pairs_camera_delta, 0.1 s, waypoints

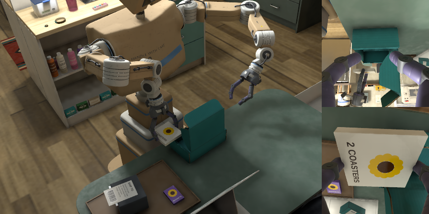R 20 109 1569, 25 86 45, 78 -45 44, 93, tips 0 -51 146, 0 59 147. L 346 -36 1669, -51 85 14, 60 47 -65, 39, tips 0 28 146, 0 -28 147. Base. Camera 1196, -9 -77 -64

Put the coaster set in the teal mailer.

R: position x=+72 y=-30 z=+34 rotation rx=+0.3 ry=-1.0 rz=-1.1 grip=-15 thumb thumb_x=+0 thumb_y=+28 thumb_z=-3 index index_x=+0 index_y=-44 index_z=-3 | L: position x=+0 y=+0 z=+0 rotation rx=-0.2 ry=+0.4 rz=+0.2 thumb thumb_x=+0 thumb_y=+0 thumb_z=+0 index index_x=+0 index_y=+0 index_z=+0 | base forward=+0 left=-1 turn_left=+0.0
